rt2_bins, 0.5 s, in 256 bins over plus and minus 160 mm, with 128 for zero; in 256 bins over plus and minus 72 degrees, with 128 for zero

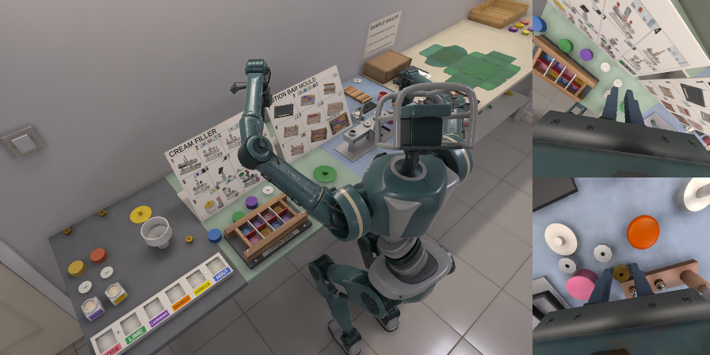R 533 -548 18, 0 0 -100, 7 -100 0, 35. L 500 250 309, -1 0 -100, 65 -76 0, 13. Base. Camera -384 663 1056, 61 -29 -73, -47 -88 -5

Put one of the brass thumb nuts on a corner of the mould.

0 128 128 128 128 128 127 211 128 128 128 128 128 128 225 128 128 128
